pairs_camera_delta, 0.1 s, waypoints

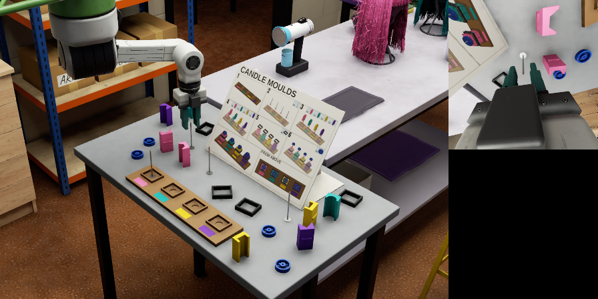R -107 -84 1954, 0 84 54, -89 24 -39, 30. Base. Camera 1944, 0 -84 -54

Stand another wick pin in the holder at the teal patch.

position x=+0 y=+4 z=+3 rotation rx=-0.1 ry=-0.4 rz=-0.6 grip=-30 | base forward=+0 left=+0 turn_left=+0.0
